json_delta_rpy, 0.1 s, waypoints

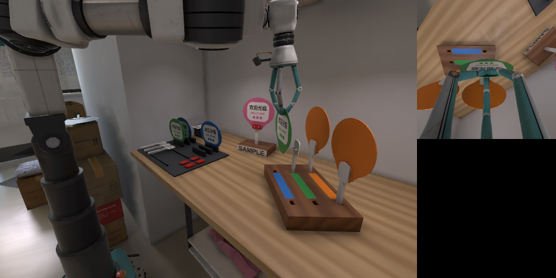R 616 -456 1086, 6 -4 -100, 96 27 5, 0, tips 0 -4 199, 4 3 199, -6 4 199. Base. Camera 5 -786 1209, 61 73 -31, 76 -65 -4

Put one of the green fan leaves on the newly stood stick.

{"arm": {"position": {"x": 10.6, "y": -22.5, "z": 2.1}, "rotation": {"roll": -0.6, "pitch": -0.3, "yaw": -1.4}, "grip": 0.06, "thumb": {"thumb_x": 0.0, "thumb_y": 12.4, "thumb_z": -4.9}, "index": {"index_x": -15.7, "index_y": -9.1, "index_z": -7.2}, "middle": {"middle_x": 17.5, "middle_y": -10.1, "middle_z": -7.8}}}
